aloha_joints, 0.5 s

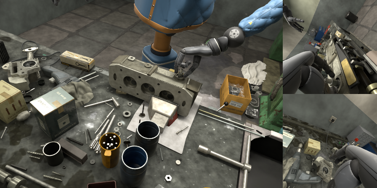R joints 106 0 -105 85 -112 74 -89, 524 79 366, 0 0 -100, 100 0 0, 96, tips 17 -13 122, 29 106 123, 6 107 125, -18 107 121. L joints 85 124 -136 129 -7 9 26, 218 425 180, 43 12 -89, -62 75 -20, 10, tips 17 -28 123, 25 -65 125, 6 -44 74, -13 -40 66. Torso joints 505. Camera 712 892 647, -42 -61 -68, -87 49 9
[1.480, 2.157, -2.381, 2.247, -0.121, 0.149, 0.446, 0.10, 0.017, -0.028, 0.123, 0.025, -0.065, 0.125, 0.006, -0.044, 0.074, -0.013, -0.040, 0.066, 1.843, 0.002, -1.835, 1.479, -1.957, 1.291, -1.556, 1.00, 0.017, -0.013, 0.122, 0.029, 0.106, 0.123, 0.006, 0.107, 0.125, -0.018, 0.107, 0.121, 0.505]

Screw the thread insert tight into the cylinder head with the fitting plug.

[1.484, 2.158, -2.384, 2.245, -0.122, 0.155, 0.443, 0.04, 0.017, -0.029, 0.123, 0.025, -0.059, 0.125, 0.006, -0.044, 0.074, -0.013, -0.040, 0.066, 1.843, 0.003, -1.835, 1.481, -1.958, 1.292, -1.555, 1.00, 0.017, -0.013, 0.122, 0.029, 0.106, 0.124, 0.006, 0.107, 0.125, -0.018, 0.107, 0.121, 0.505]
